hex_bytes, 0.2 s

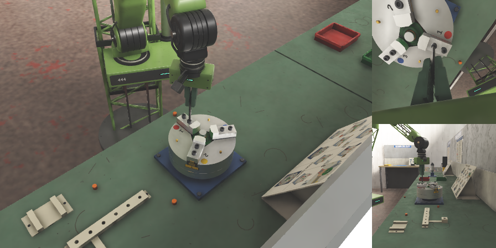R 29 642 695, 1 100 0, -98 1 21, 5. Base. Camera 838, 2 72 70, 100 -2 0

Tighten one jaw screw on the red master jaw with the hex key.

7FF80C7FE8007FA436FFF800800800
